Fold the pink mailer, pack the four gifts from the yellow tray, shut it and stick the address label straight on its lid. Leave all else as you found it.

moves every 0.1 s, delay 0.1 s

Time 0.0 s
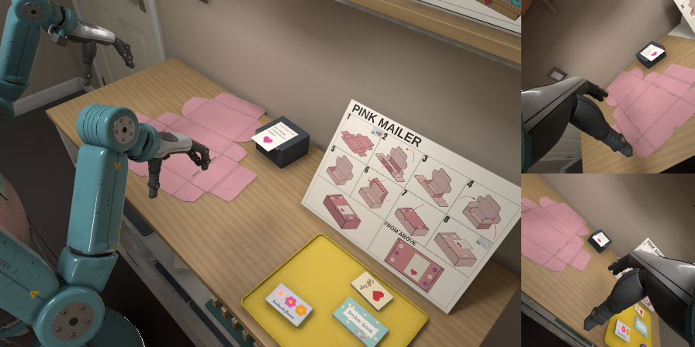C545 R457641391500600500570500571096t515488623i521606624m504606625e425640321 L407627466500600500430500429096t515512623i521394624m504394625e342633445

hold
B496502499
B484508497
B470516495
B460522493
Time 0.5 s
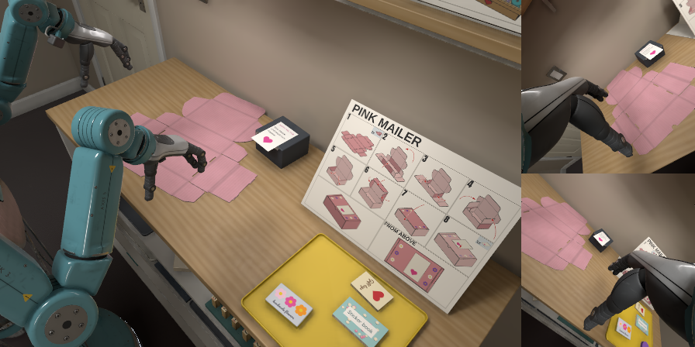C545 R453642389499600500571501571096t515488623i521606624m504606625e422640320 L403627464499600500429499429096t515512623i521394624m504394625e339633444

B457524492
B460522493
B468517495
B482510497
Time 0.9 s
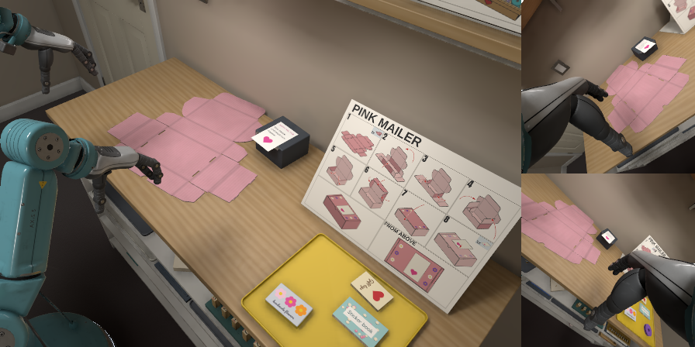C545 R432641380500600500572500569096t515488623i521606624m504606625e401640312 L384627456500600500428500431096t515512623i521394624m504394625e321633438

hold
hold
hold
hold
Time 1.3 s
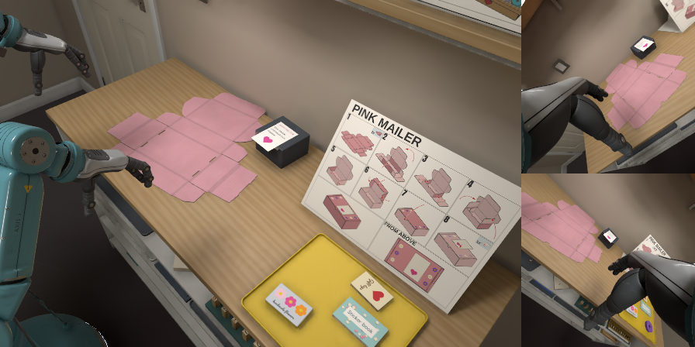C545 R430642380500600500572500569096t515488623i521606624m504606625e395640310 L382627456500600500427500431096t515512623i521394624m504394625e316633437

hold
hold
hold
hold
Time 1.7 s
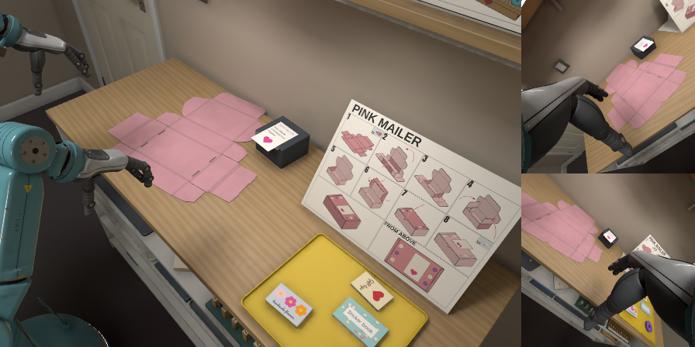C545 R429641379500600500572500569096t515488623i521606624m504606625e395640310 L382627456500600500427500431096t515512623i521394624m504394625e317633437

hold
hold
R509498511500499500500 L503501511500499500500e498496510
R518496522499498501500 L506502523499498501500e496491522
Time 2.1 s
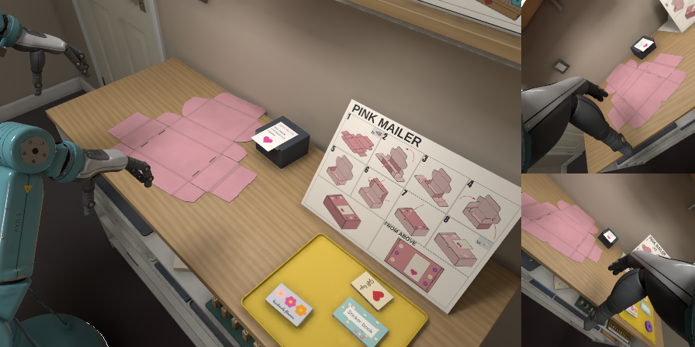C545 R430641380500600500572500569096t515488623i521606624m504606625e395640310 L382627456500600500427500431096t515512623i521394624m504394625e317633437

R525495533498497501500 L508503534498497501500e494485532
R530494538498496501500 L510504541498496501500e492480538
R532492540499496501500 L511504543499496501500e491476539
R532492540499496501500 L511504544499496501500e492474536
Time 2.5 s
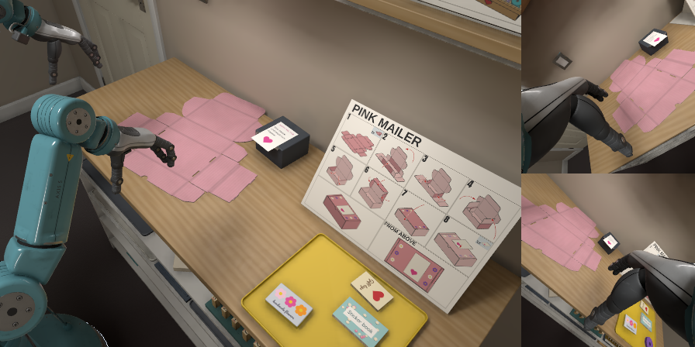C545 R441639394498600497569504572096t515488623i521606624m504606625e404636323 L386628471498600498431497428096t515512623i521394624m504394625e314627449

R532493540499496501500 L510504544498496501500e497477525
R532493540499496501500 L510504544498496501500e504481515
R532492540499496501500 L511503544498496500500
R532493540499496501500 L511504543499496501500
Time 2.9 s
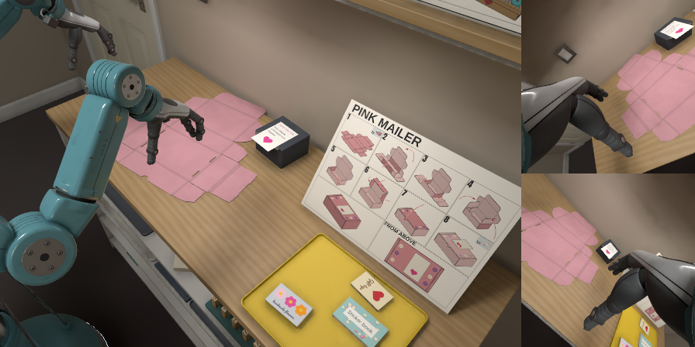C545 R454636411495600494564508576096t515488623i521606624m504606625e413626339 L390630490495600495436493424096t515512623i521394624m504394625e314616460

R532493541500496501500 L511504543499496501500
R531493539500497500500 L511504541499496501500
R526494532500497500500 L509503533499497500500
R519496524500498500500 L506502523500498500500
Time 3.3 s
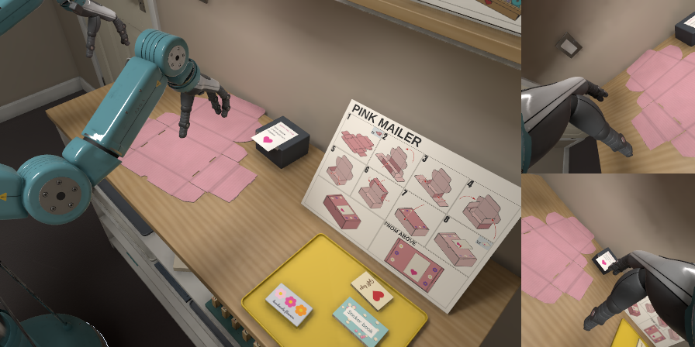C545 R468633428494599492560510579096t515488623i521606624m504606625e419611355 L395632507494599491441489420096t515512623i521394624m504394625e320606464

R510498513 L503501512
R503499504500499499500
hold
hold
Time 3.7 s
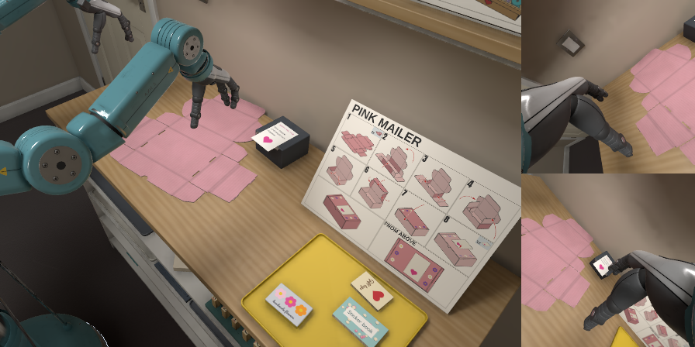C545 R471632432494599491558511581096t515488623i521606624m504606625e420601362 L396632512494599491441489420096t515512623i521394624m504394625e322602464

R500501500
R500504500 L501504500
R500510500e500511501 L501510500e502510499
R500516500e500520501 L501516500e503520499
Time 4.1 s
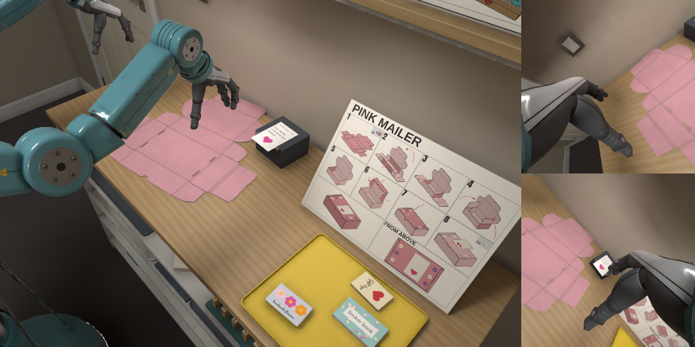C545 R471633432494599491558511581096t515488623i521606624m504606625e420602362 L396633512494599492442490420096t515512623i521394624m504394625e322602464

R500522501e501525501 L500522500e503526500
R501525501e501526501 L500525501e502527499
R501525500e501526501 L500525500e502527500
R500522500e502525501 L500522499e502525501
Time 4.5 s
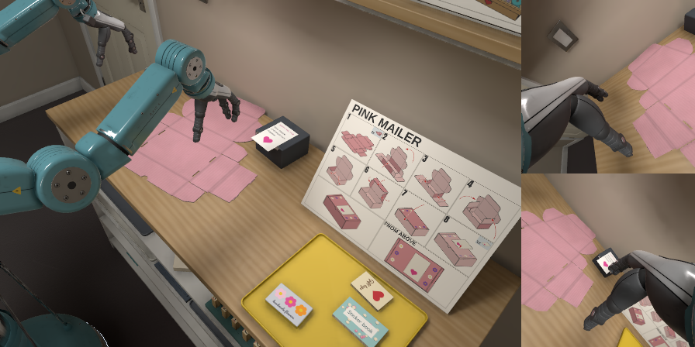C545 R472643432494599491558511581096t515488623i521606624m504606625e420612362 L396643512494599491442489420096t515512623i521394624m504394625e323612464

R500520500e502524500 L500520500e502524501
R500519500e502524501 L500519500e502523502
R500520500e502524501 L500520500e502524502
R500520500e503524501 L500519500e502524502
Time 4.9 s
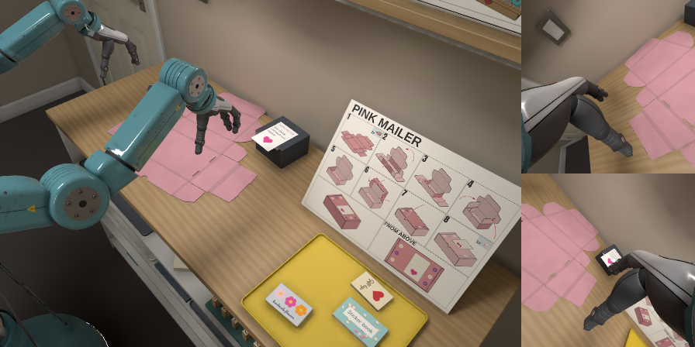C545 R472652432494599491558511581096t515488623i521606624m504606625e421622362 L396652512494599491441490420096t515512623i521394624m504394625e324623464

R500520500e503524500 L500520500e502524502
R500519500e503524501 L500519500e502523502
R500517500e503523501 L500518500e503523502
R500518500e503523501 L500518500e503523502
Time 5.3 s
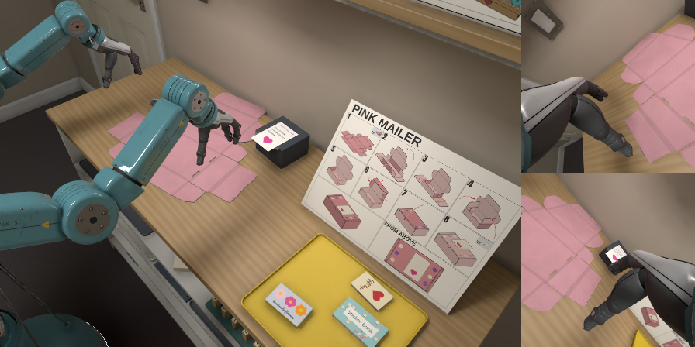C545 R472660432494599491558511581096t515488623i521606624m504606625e422633362 L396660512494599491442490420096t515512623i521394624m504394625e324634465

R500519500e503523501 L500519500e503523502
R500519500e503524501 L500519500e502524502
R500518500e504524501 L500518500e503524502
R500518500e504524501 L500518500e503525502
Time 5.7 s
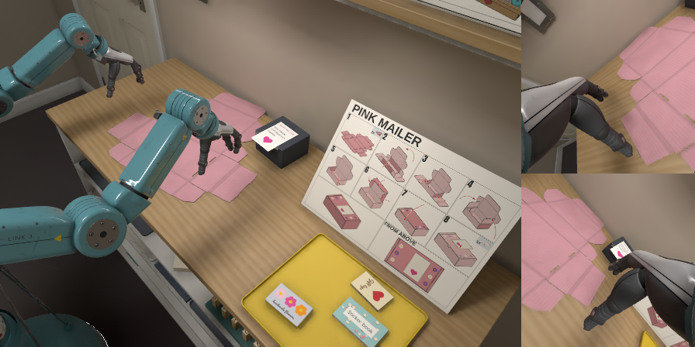C545 R472668432494599491558511581096t515488623i521606624m504606625e423643362 L396668512494599491441490420096t515512623i521394624m504394625e325644465

R500516500e504524502 L500517499e503524502
R500512500e504523502 L500513499e504523503
R500506500e503515502 L500506500e504515502
R500501500e502505501 L500501500
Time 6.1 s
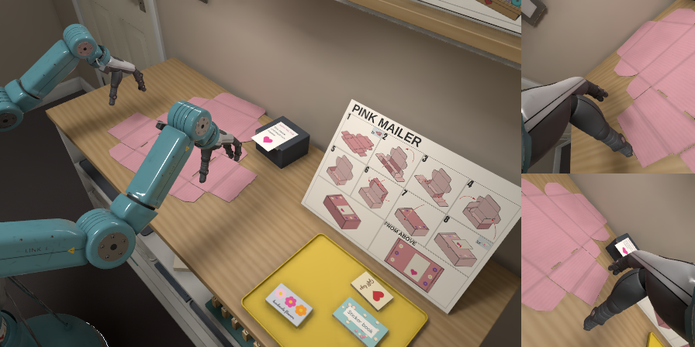C545 R471675432494599491558511581096t515488623i521606624m504606625e424654363 L396675512494599491441490420096t515512623i521394624m504394625e326655466

hold
R499501499
hold
hold
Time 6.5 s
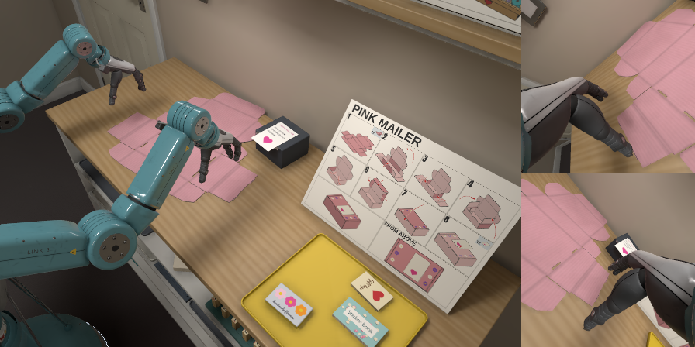C545 R471674432494599491558510581096t515488623i521606624m504606625e425655363 L396674512494599492441490420096t515512623i521394624m504394625e327656467

R505509507e502495501 L500509500e495502501
R510517515e504489504 L500518500e490504503
R515523520 L499526500e486506505
R517526523 L499530500e487508503
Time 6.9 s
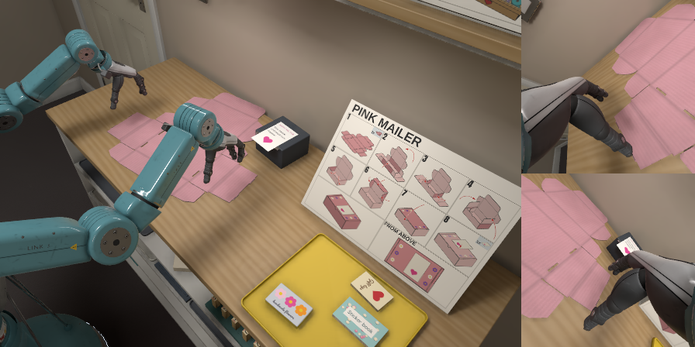C545 R474679436494599491558511580096t515488623i521606624m504606625e426652364 L396679512494599492441490420096t515512623i521394624m504394625e325657467

R516525523501500500500 L500529500
R515523521 L500526500
R512521517 L500521500
R507517512 L499517500
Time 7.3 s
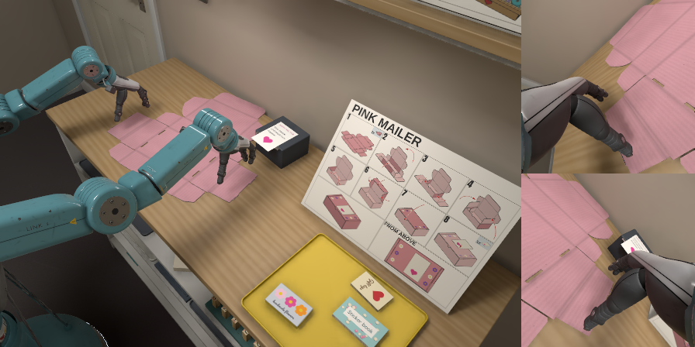C545 R481689445493599491558511580096t515488623i521606624m504606625e425642373 L396691512494599491442490420096t515512623i521394624m504394625e321660467

R502509506e494458520 L500511500
R500503502e496475511 L500505499
Re498492503
hold
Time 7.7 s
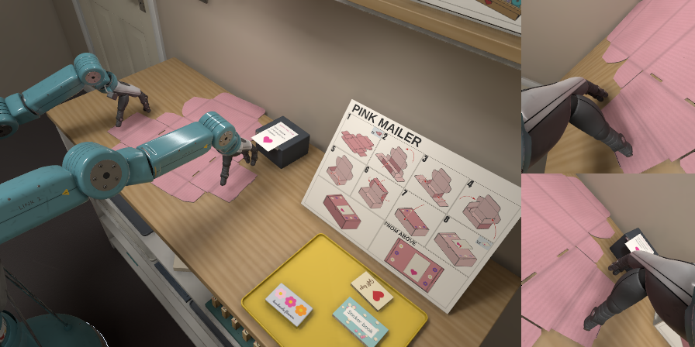C545 R482693447493599492558511581096t515488623i521606624m504606625e423627381 L396695512494599491441490420096t515512623i521394624m504394625e320662466

hold
R500504502501500499500e501525492 L500502500
R497509502502500498500e501546483 L500504499500500501500
R495512500502501498500e500542484 L500505498
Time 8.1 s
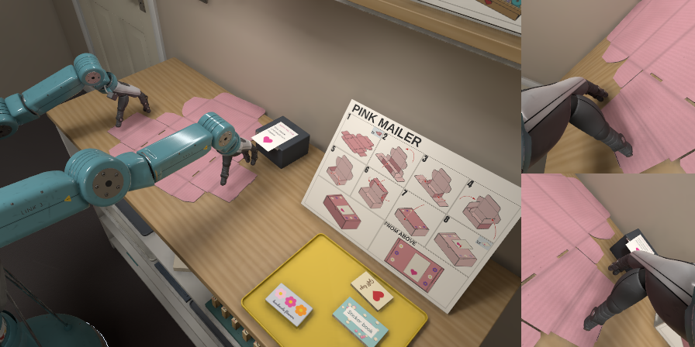C545 R482693448494600492558510581096t515488623i521606624m504606625e423630380 L395695512494599491441490420096t515512623i521394624m504394625e320662466

R493510501502500498500 L499504498
R496506501
L499502500500499500500
L500501500
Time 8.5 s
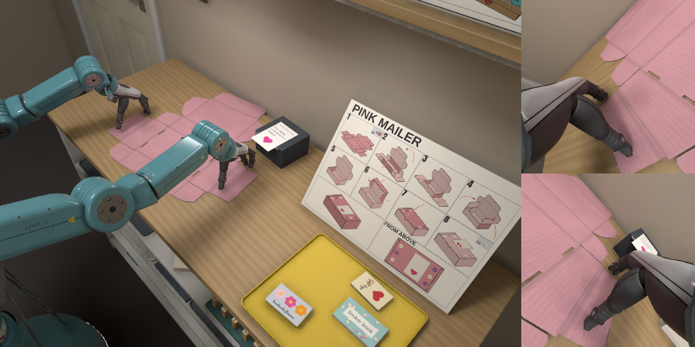C545 R480697448497600495559506581096t515488623i521606624m504606625e423643375 L395696511493599492442490420096t515512623i521394624m504393625e320663466

hold
R500501499 L499501499
R501499494498500502500 L496500496
R501497488496500503500 L493500492
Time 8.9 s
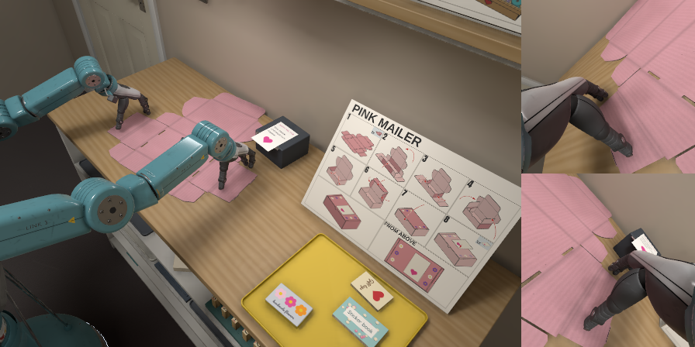C545 R480697448497600495559506581096t515488623i521606624m504607625e423643375 L395696511494599492442490419096t515512623i521394624m504393625e320663465

R494498483497502502500 L489499488500502500500m499502501
R485499481499503501500 L486499486500503500500
R478501477500503501500 L484500485499504501500m500501500
R475501475500503501500 L483501485499504501500
